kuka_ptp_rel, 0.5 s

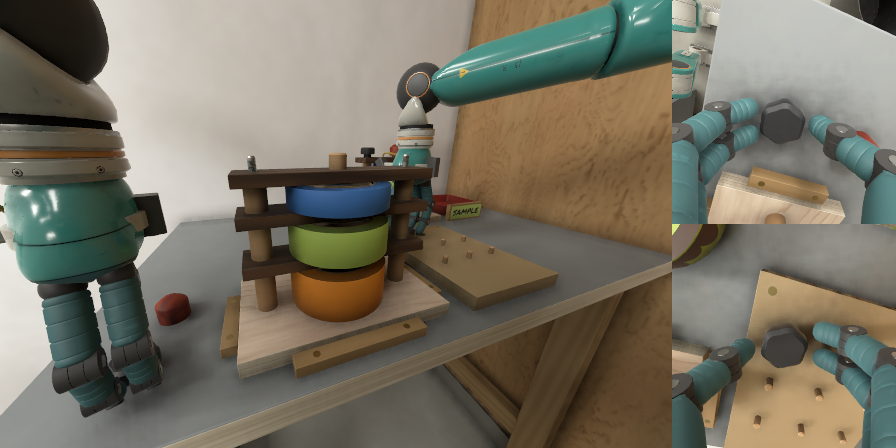R joints 85 79 -68 100 -89 81 -64, 502 -330 863, 0 0 -100, 25 -97 0, 44, tips 0 -31 146, 12 30 147, -12 30 147. L joints 118 47 -102 117 -87 64 106, 391 57 844, 0 1 -100, 97 23 0, 38, tips 0 28 144, 12 -27 146, -12 -27 146. Torso joints 430. Base. Head -25 18. Camera 187 -39 1008, 86 -39 -32, -42 -91 0

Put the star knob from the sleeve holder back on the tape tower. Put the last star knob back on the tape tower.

R: PTP_REL {A1 0.15, A2 -0.11, A3 0.05, A4 -0.05, A5 0.03, A6 0.17, A7 0.09}
R: GRIP(20.7)
R: SET_thumb({thumb_x 0.0, thumb_y 12.6, thumb_z 0.2})
R: SET_index({index_x 0.0, index_y -12.4, index_z -0.1})
R: SET_middle({middle_x 0.0, middle_y -12.1, middle_z -0.1})
L: PTP_REL {A1 -0.25, A2 0.73, A3 0.07, A4 0.72, A5 -0.68, A6 -0.54, A7 -0.31}
L: GRIP(22.4)
L: SET_thumb({thumb_x 0.0, thumb_y -12.3, thumb_z 0.7})
L: SET_index({index_x 0.0, index_y 12.2, index_z -0.7})
L: SET_middle({middle_x 0.0, middle_y 13.2, middle_z 0.1})
